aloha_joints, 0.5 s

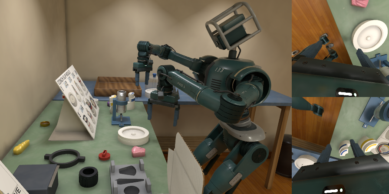R joints 109 44 -93 99 -75 98 -66, 457 -195 179, 0 0 -100, 85 52 0, 60. L joints 84 49 -72 110 91 -103 -67, 429 202 108, 1 -1 -100, 79 -61 1, 110. Torso joints 337. Base. Camera 686 1135 482, -18 -94 -27, -98 17 5
[1.463, 0.850, -1.258, 1.922, 1.582, -1.800, -1.168, 1.00, 1.908, 0.767, -1.621, 1.726, -1.301, 1.711, -1.150, 0.55, 0.337, 0.000, 0.000, 0.000]

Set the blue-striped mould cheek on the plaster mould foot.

[1.464, 0.849, -1.258, 1.921, 1.584, -1.802, -1.168, 1.00, 1.880, 0.836, -1.713, 1.588, -1.360, 1.652, -0.676, 0.55, 0.336, 0.000, 0.000, 0.000]
